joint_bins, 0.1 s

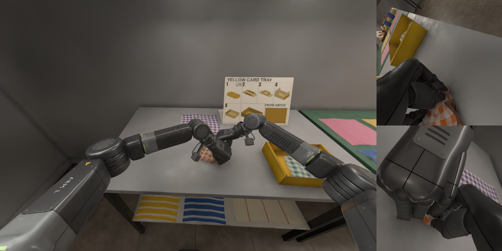R joints 71 39 -66 79 95 -66 -42, 554 -150 856, 0 0 -100, 29 96 0, 0, tips 16 38 124, 21 51 126, 4 49 125, -13 46 121, -28 49 109. L joints 79 8 -82 76 91 -56 -50, 483 -131 857, 22 -7 -97, 29 96 0, 0, tips 12 -42 124, 22 -52 126, 1 -51 126, -13 -48 122, -28 -49 109. Torso joints 255. Base. Head 2 34. Camera 118 2 1356, 78 3 -62, 4 -100 0

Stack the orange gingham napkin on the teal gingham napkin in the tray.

129 129 129 129 128 127 129 1 128 128 128 128 128 128 128 128 128 128 128 128 128 128 128 129 128 129 129 128 127 129 0 128 128 128 128 128 128 128 128 128 128 128 128 128 128 128 128 128 128 128 128 128
